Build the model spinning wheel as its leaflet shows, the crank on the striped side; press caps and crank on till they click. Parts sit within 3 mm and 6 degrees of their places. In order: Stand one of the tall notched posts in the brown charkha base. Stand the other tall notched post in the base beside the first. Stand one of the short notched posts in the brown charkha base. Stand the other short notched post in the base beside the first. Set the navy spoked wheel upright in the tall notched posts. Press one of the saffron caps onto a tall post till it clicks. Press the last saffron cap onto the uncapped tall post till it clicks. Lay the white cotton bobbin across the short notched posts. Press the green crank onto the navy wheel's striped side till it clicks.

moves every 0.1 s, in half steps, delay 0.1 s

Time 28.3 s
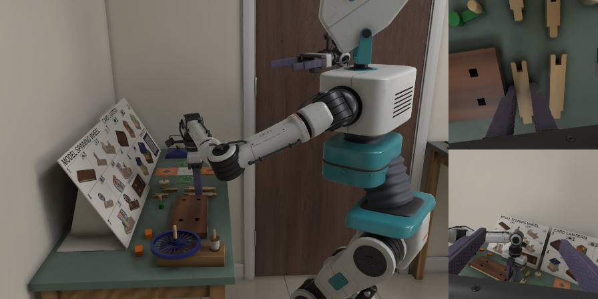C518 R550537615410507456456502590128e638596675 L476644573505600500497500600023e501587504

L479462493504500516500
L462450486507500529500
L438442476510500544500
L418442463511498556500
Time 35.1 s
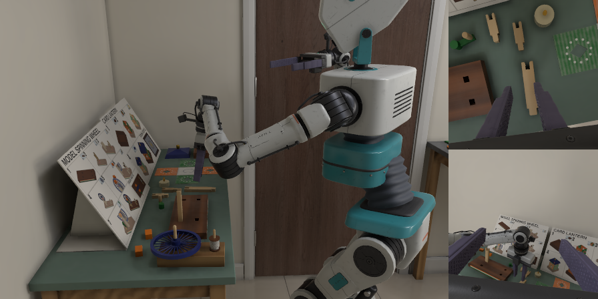C518 R550537615410507456456502590128e638596675 L474632585488599499506502600038e501591516

L502520515502502474500e490474514
L500512508501500488500
hold
hold
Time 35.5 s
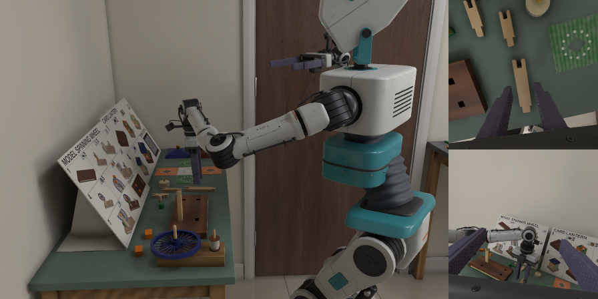C518 R550537615410507456456502590128e638596675 L475636588506600500508500600038e499585520

hold
hold
hold
L500508498
L502516499
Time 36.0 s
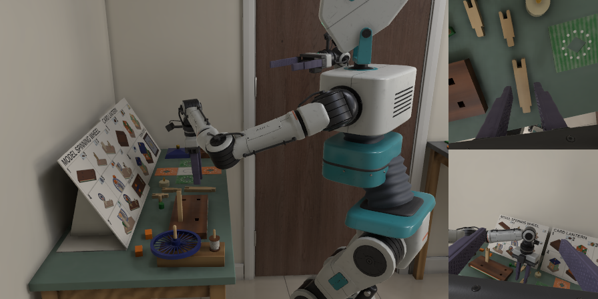C518 R550537615410507456456502590128e638596675 L474636588505600500508500600038e499585520

L502522499
L502526499
L502526499
L500524498
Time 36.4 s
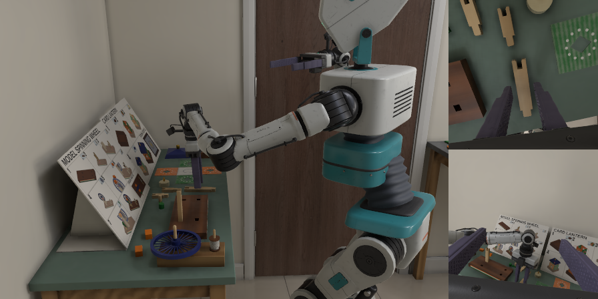C518 R550537615410507456456502590128e638596675 L475640587505600500508500600038e500587519

L500516500
L500510500
L500506500
hold
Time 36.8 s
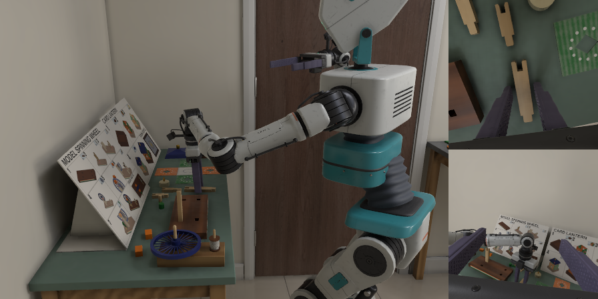C518 R550537615410507456456502590128e638596675 L475644587505600500508500600038e500588519

hold
L500500500500500500462
hold
hold
hold
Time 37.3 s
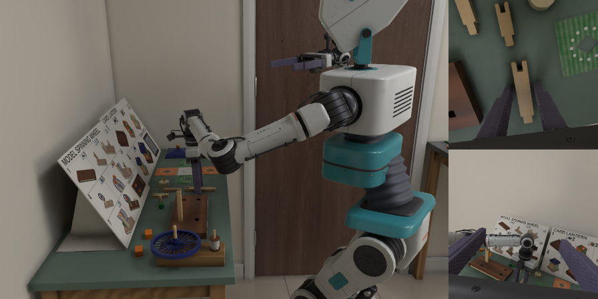C518 R550537615410507456456502590128e638596675 L475644587505600500508500600034e500588519

hold
hold
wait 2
L500490498
L500478494501500504500
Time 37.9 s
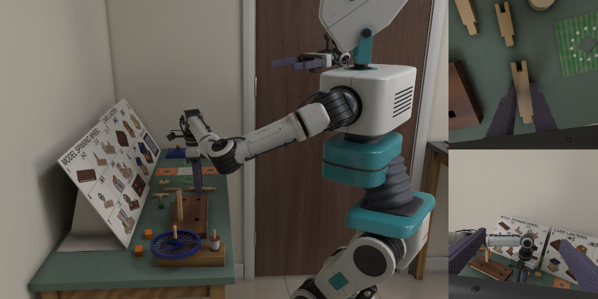C518 R550537615410507456456502590128e638596675 L475644587505600500508500600023e500588519

L494462482501500515500
L489450468498500526500
L483440459498500541500
L475436452497500553500
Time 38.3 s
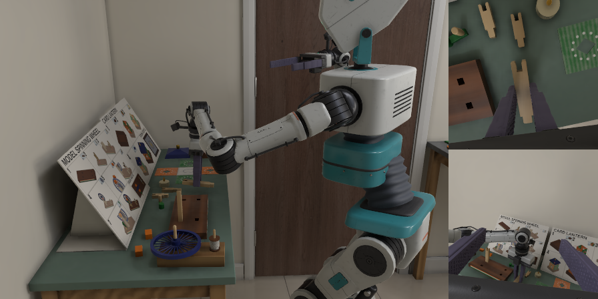C518 R550537615410507456456502590128e638596675 L473635582490599499507501600023e499586513

L469444451497500563500
L465454452495500569500
L470468445495502571500
L479478437497502571500
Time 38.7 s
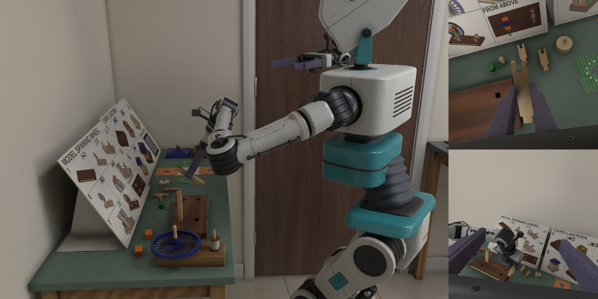C518 R550537615410507456456502590128e638596675 L466623571443582498506507600023e499582501

L490486423498500567500
L502490410497500561500
L512494400497500553500
L522498394499500547500
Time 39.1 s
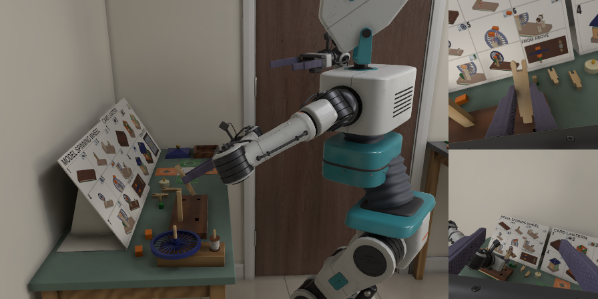C518 R550537615410507456456502590128e638596675 L466621553411546497503511599023e505583485

L531496390499500539500
L537492394498500533500
L531498415498498524500
L522506437498498516500
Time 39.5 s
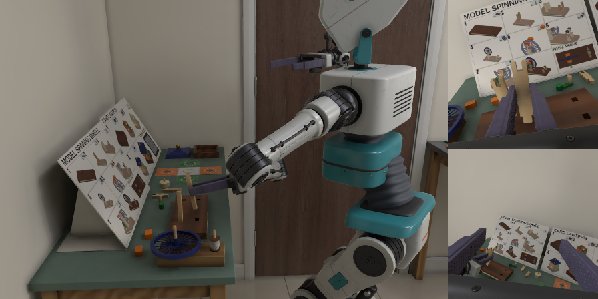C518 R550537615410507456456502590128e638596675 L473620530402521498500512599023e513577468

L512510462500498510500
L505510481
L501508494
hold
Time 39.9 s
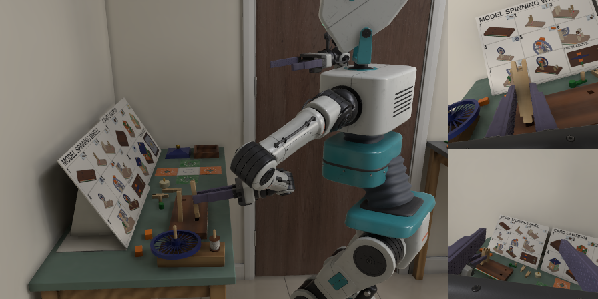C518 R550537615410507456456502590128e638596675 L475622523401515497499512599023e516575465

hold
hold
L500504502
L500508502500500502500
L498510501
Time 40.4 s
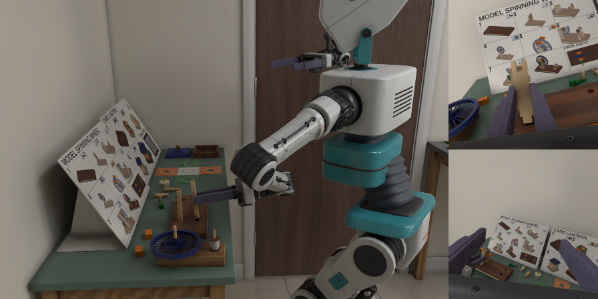C518 R550537615410507456456502590128e638596675 L475623523401515497499512599023e516576465

L498508501
L498506501
L497504503501500502500
L500502500505500505500
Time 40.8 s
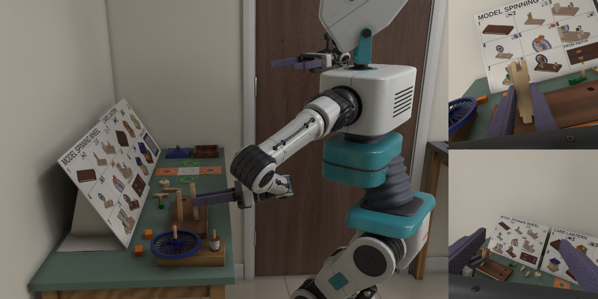C518 R550537615410507456456502590128e638596675 L475625523401514497498512599023e516578466

L500504498511500507500
L503504497512500509500
L503508497512500509500
L502512499509500506500
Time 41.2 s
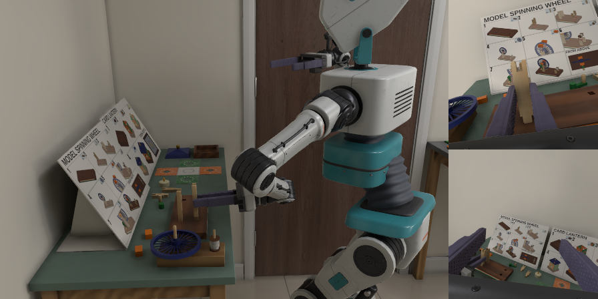C518 R551537615410507456456502590128e638596675 L476625522400507497497506600023e516580466

L500518498507500504500
L498518500
L500512500504500501500
hold
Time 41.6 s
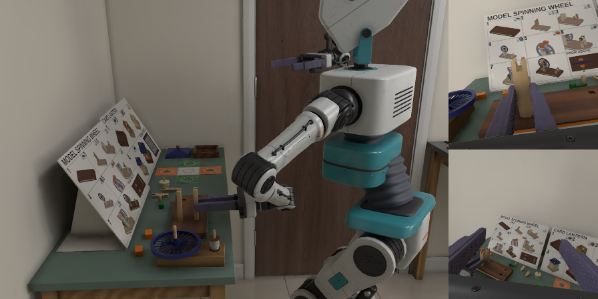C518 R550537615410507456456502590128e638596675 L476628522400505497497501600023e516583467

hold
hold
L500502500500500500515
hold
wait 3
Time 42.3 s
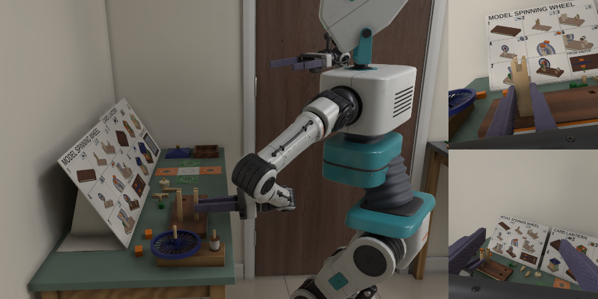C518 R550537615410507456456502590128e638596675 L476628522400504497497500600031e516583468

hold
hold
hold
hold
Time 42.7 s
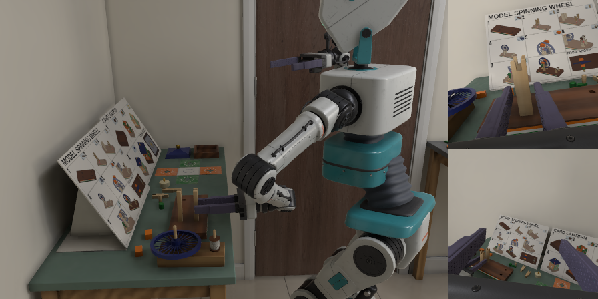C518 R550537615410507456456502590128e638596675 L476628522400504497497500600038e516583468

L504494501
L508488502
L514482503
L518480509500500498500e508504492
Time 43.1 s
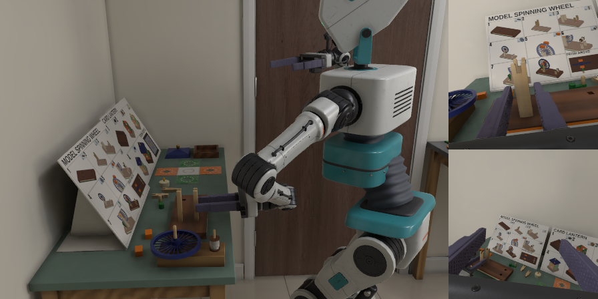C518 R550537615410507456456502590128e638596675 L477626522400504497497500600038e516583467

L520484526499500496500e516524496
L519492548500500492500e517544508
L514508578501502486500e516568529
L508522601501502480500e521590548
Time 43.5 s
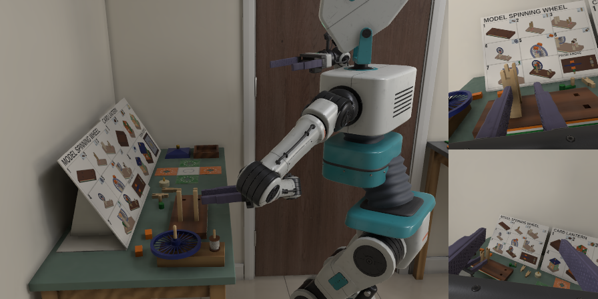C518 R550537615410507456456502590128e638596675 L482624530401510497497500600038e519588468

L501522612500500475500e532602564
L496514616501500469500e541602576
L486508616503502464500e543594593
L474502611502502459497e538580611
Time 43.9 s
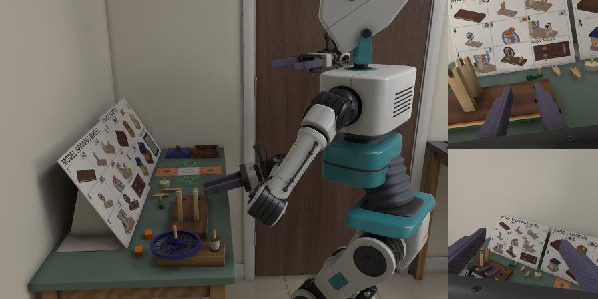C518 R550537615410507456456502590128e637596675 L481628554405530496496500600038e526610481

L457492599501502453500e505546623
L444480583502502449500e468506620
L445476554503502455495
L453478530503502464500
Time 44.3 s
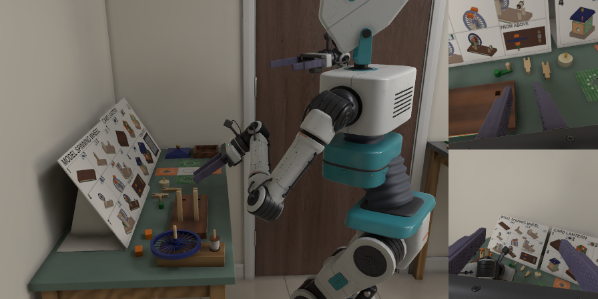C518 R550537615410507456456502590128e637596675 L471625574421562497496501600033e527620507

L456480518502502467500
L451480515502500466500e431436520
L435484503503500455500e417414510
L420488488501498447500e431416520
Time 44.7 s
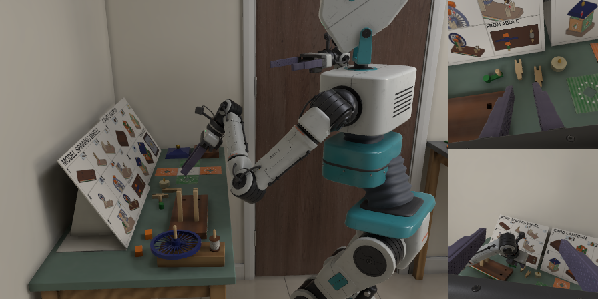C518 R550537615410507456456502590128e638596675 L461621578441581498497501600033e516611518

L426504490503500445500
L439520489504500451500
L447532489502500457500
L457538491503500464500
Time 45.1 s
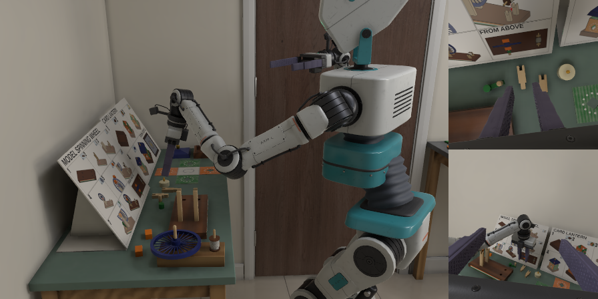C518 R550537615410507456456502590128e638596675 L446624576478597499497500600033e504595525

L466544496501500469500
L472546497500500475500
L480540497500500482500
L488532497500498490500
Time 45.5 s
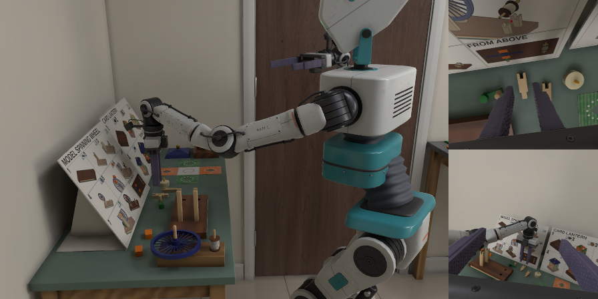C518 R550537615410507456456502590128e638596675 L439633575502600501498500600033e500583534

L492518498499498496500
L496506499
hold
hold
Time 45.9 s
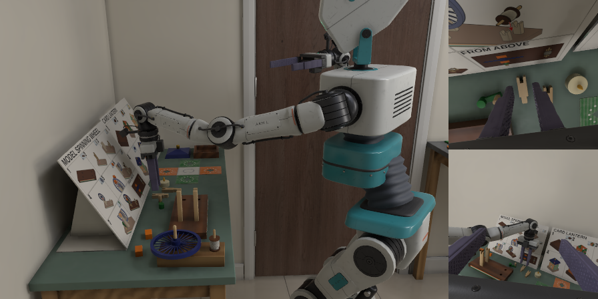C518 R550537615410507456456502590128e638596675 L439636575506600501497500600033e499577538

L499500498500500502500
hold
hold
L500508500
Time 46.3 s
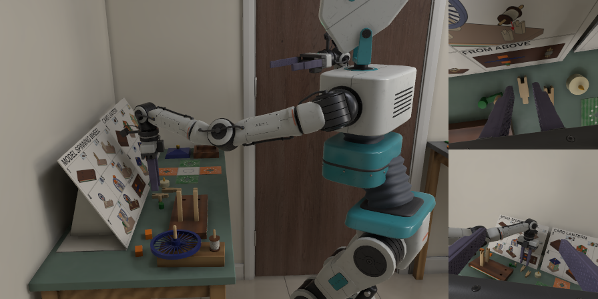C518 R550537615410507456456502590128e638596675 L438636575505600500497500600033e500578537

L502516500
L502522500
L502526500500502500500
L502528500
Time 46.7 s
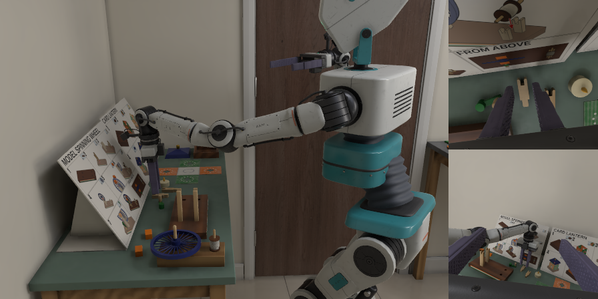C518 R550537615410507456456502590128e637596675 L439640575505600500498500600033e500580537

L500524500
L498516500
L500510500
L500504500
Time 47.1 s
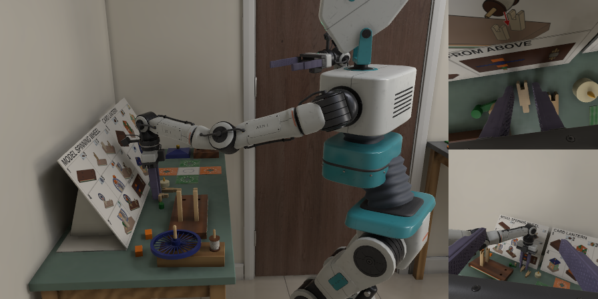C518 R550537615410507456456502590128e637596675 L439644575505600500498500600033e500581538

hold
hold
L500500500500500500467
hold
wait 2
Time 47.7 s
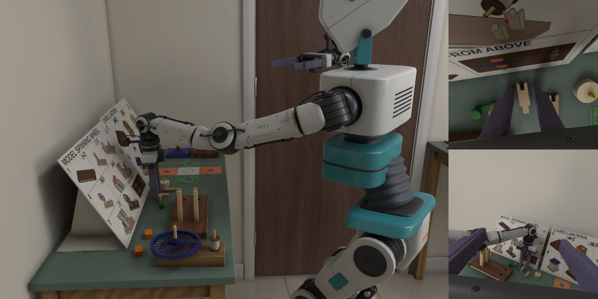C518 R550537615410507456456502590128e637596675 L439644575505600500498500600027e501581538

hold
hold
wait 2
L500492498
L500484498499500504500
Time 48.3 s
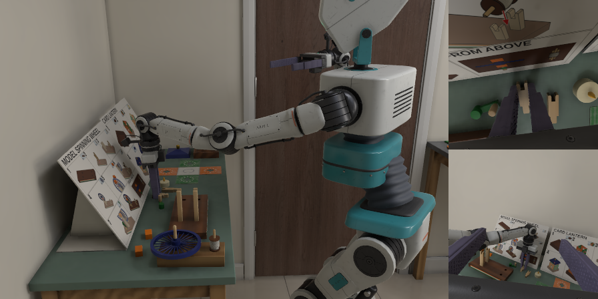C518 R550537615410507456456502590128e638596675 L439644575505600500498500600017e501581538

L503474497499500512500
L507468496499502520500
L513468491499502529500
L517470488498502533500
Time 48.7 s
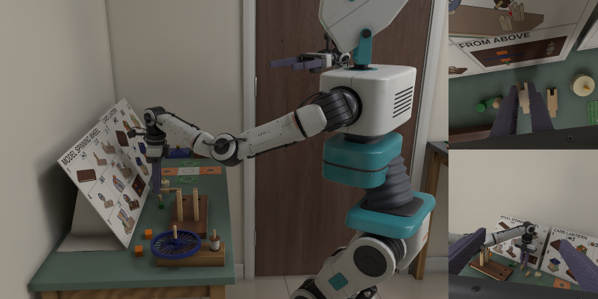C518 R550537615410507456456502590128e638596675 L440638574493600500499500600017e502588531

L520470486497504536500
L525470483498504543500
L532470479496504549500
L540472473495504554500
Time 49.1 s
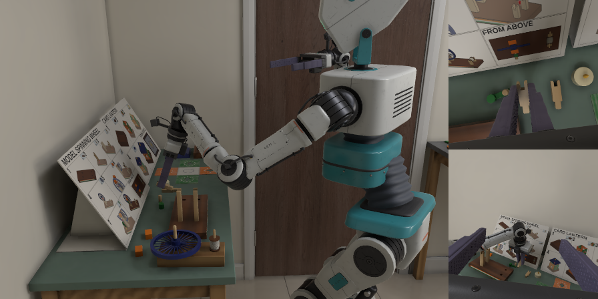C518 R550537615410507456456502590128e638596675 L445631570462592499501502600017e507600517

L545474468495504561500e544538416
L547476466494504565500
L545480468494502566500
L540488471494502566500
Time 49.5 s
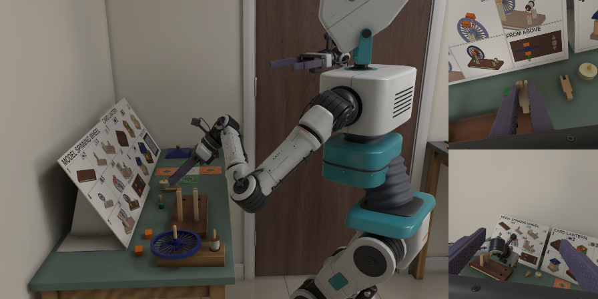C518 R550537615410507456456502590128e638596675 L455626563424565497502506600017e516608498

L535494474492502564500
L528502480494502556500
L518508486495502544500
L511512490497502530500
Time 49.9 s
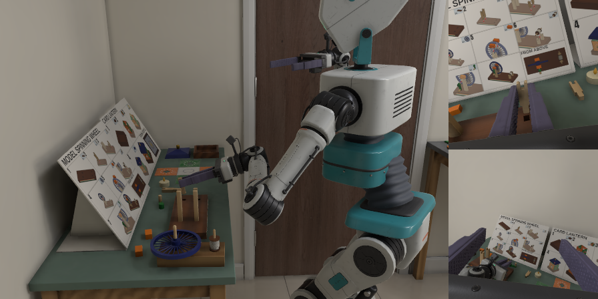C518 R550537615410507456456502590128e638596675 L462625558403526497500511599017e524611486

L505514497498500516500
L502510500499500506500
L500504500500500502500
hold
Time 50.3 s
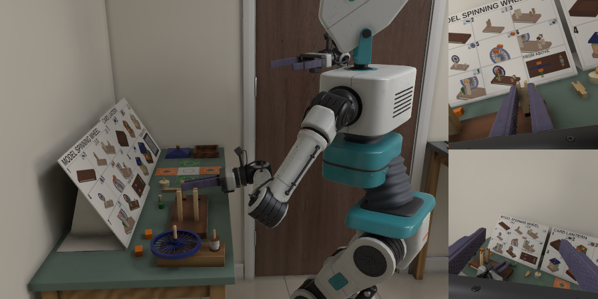C518 R550537615410507456456502590128e638596675 L463627558401515497499512599017e527612485

hold
hold
L499506498
L499510498
L498510500500498498500
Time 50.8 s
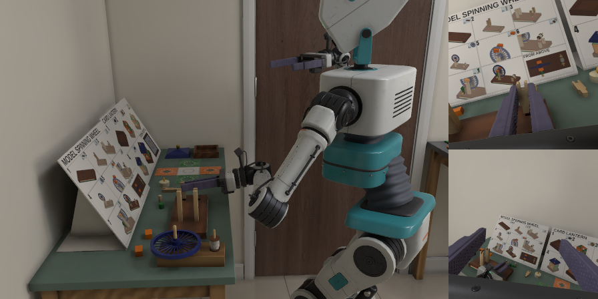C518 R550537615410507456456502590128e638596675 L463628557401514497499512599017e527612484

L498510501
L495506503
L495504505502500500500
L498504501505500505500
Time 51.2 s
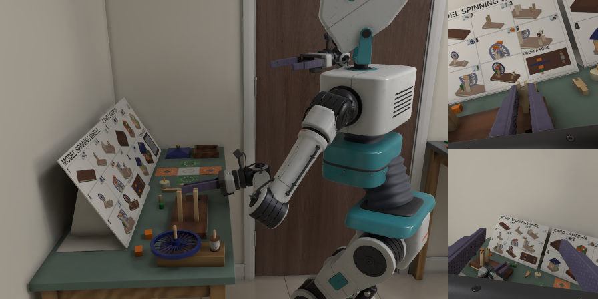C518 R550537615410507456456502590128e638596675 L462630558401515496498512599017e527613485

L500502500508500508500
L502504499510500509500
L502506499510500509500
L502510499511502507500
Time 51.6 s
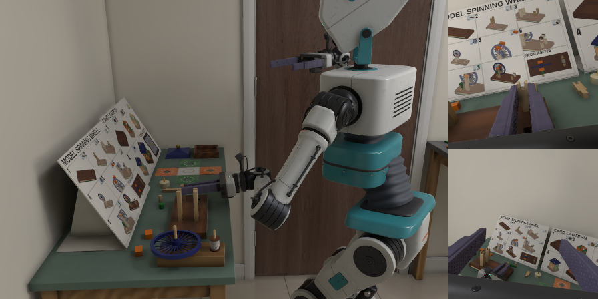C518 R550537615410507456456502590128e638596675 L463630557401510496497506600017e528614485

L502514499509500506500
L502514499
L500510498501500502500
L500506498
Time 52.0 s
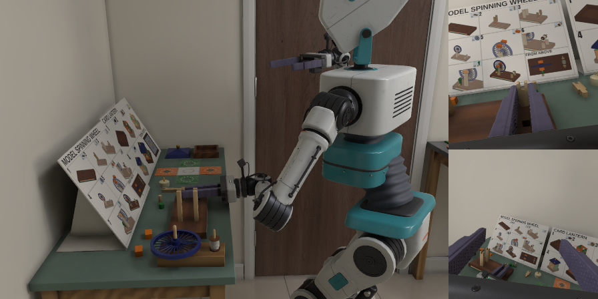C518 R550537615410507456456502590128e638596675 L463633557400506497497501600017e530615485

L500504500
L500504500500500498500
hold
hold
L500504500499500498515
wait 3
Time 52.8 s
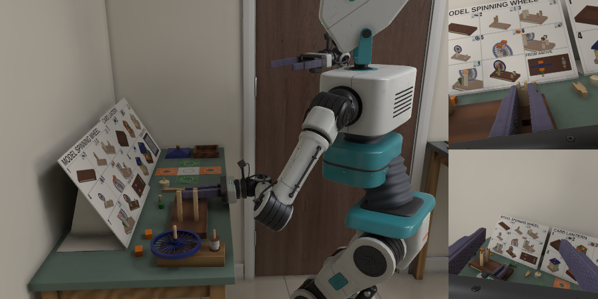C518 R550537615410507456456502590128e638596675 L463633557400505497497500600017e530615485

hold
L500502500500500500500
hold
hold
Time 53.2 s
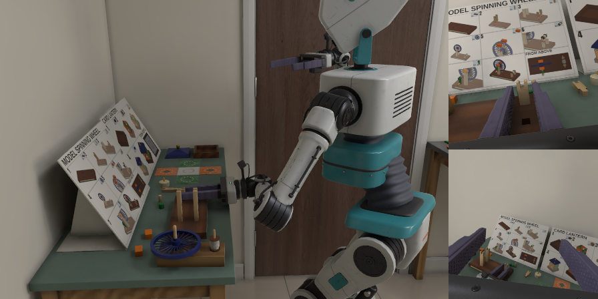C518 R550537615410507456456502590128e638596675 L463634557400506497497500600032e530615485

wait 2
L500492500
L500484500
L500472500
L500462500
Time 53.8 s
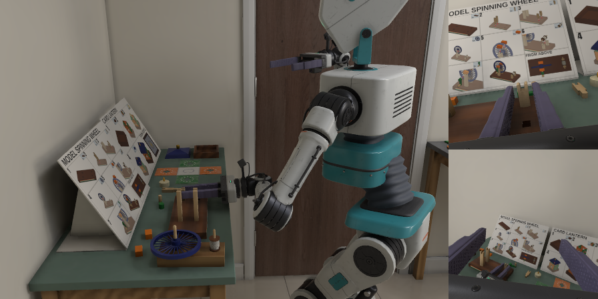C518 R550537615410507456456502590128e638596675 L463632557400506497497500600032e530615485

L498454500
L499454498
L500462500
L500472500
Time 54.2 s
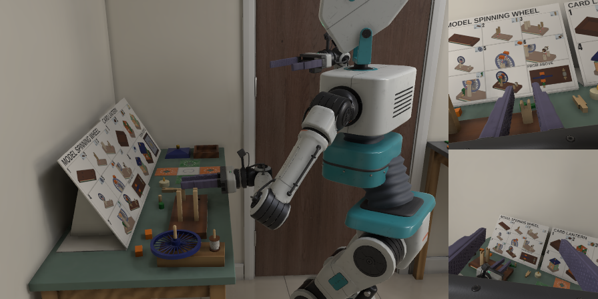C518 R550537615410507456456502590128e638596675 L463623557400506497497500600032e528613484

L500486500
hold
L500500500
hold
B501500501
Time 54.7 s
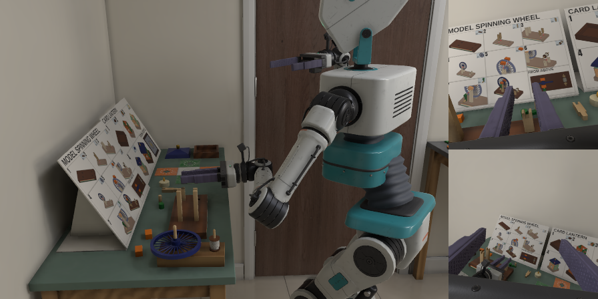C518 R550537615410507456456502590128e638596675 L463619557400506497497500600032e527612483

B509500508
B523500520
B534501529
B535501529
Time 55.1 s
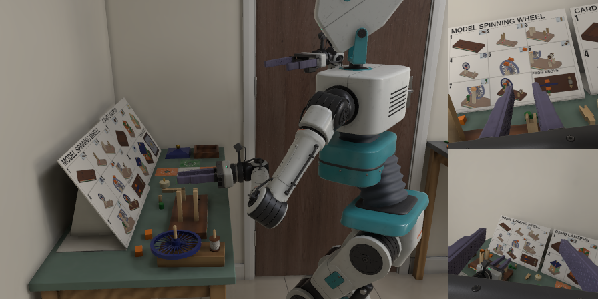C518 R543537616412507453453502588128e631596679 L458619554400506493493500600032e526612484

L500500498 B525501521
L502498499
hold
hold
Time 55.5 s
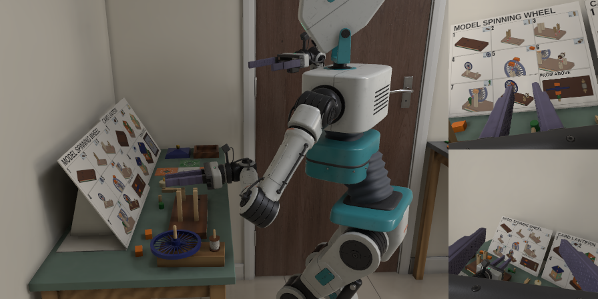C518 R533537618415507448448502585128e614596686 L451619551401506488488500599032e521612484

hold
hold
hold
L496504507500500492500
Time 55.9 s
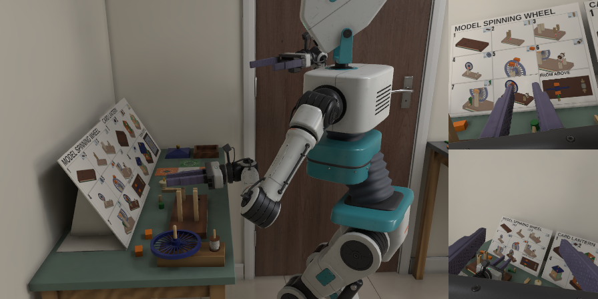C518 R533537617415507448448502586128e615596685 L452619551401506488488500599032e522612484

L491510518501500480500
L486516532500500465500
L483522543499500452500
L480524557501500438500
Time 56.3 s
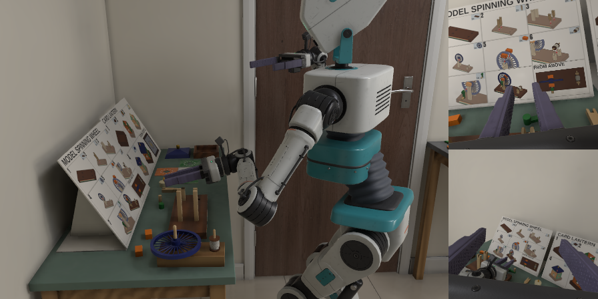C518 R533537617415507448448502586128e615596685 L449622558405530488488503599032e518614492

L480526563501502428500
L484526566502504426500
L488526563504504427497
L491524560506504425497
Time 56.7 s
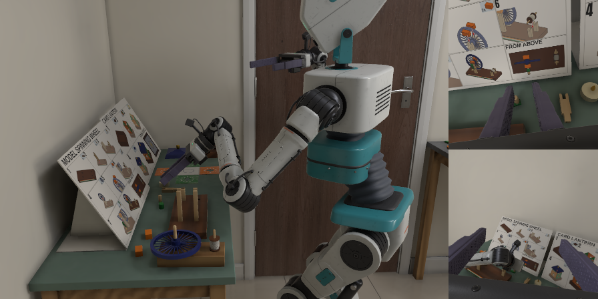C518 R533537617415507449449502586128e615596685 L445627570429570489492507599032e511613509

L495520554506506425497
L499518547507506430500
L502518542506506435500
L502518532506504442500
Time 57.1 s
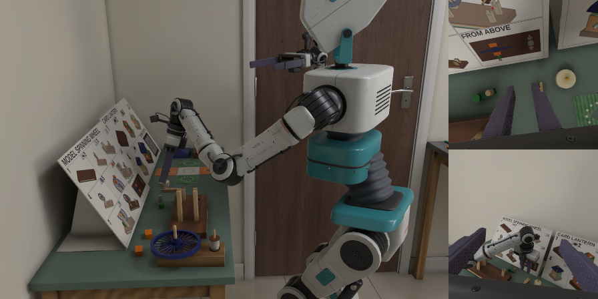C518 R533537617415507449449502586128e615596685 L444632581476597494499506600029e501603530

L502516523506504450500
L504514517506502460500
L503512511505502472500
L501508504502500484500
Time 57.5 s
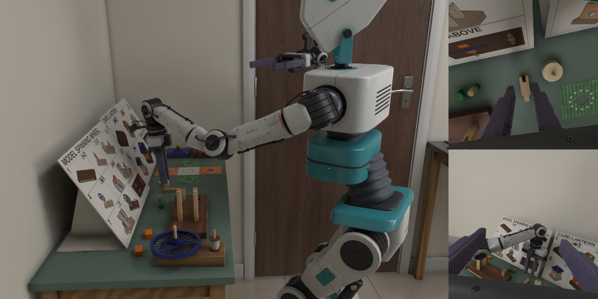C518 R533537618415507449449502586128e615596685 L445635587513599499504501600029e495588543

hold
L500502500500500500500
hold
hold
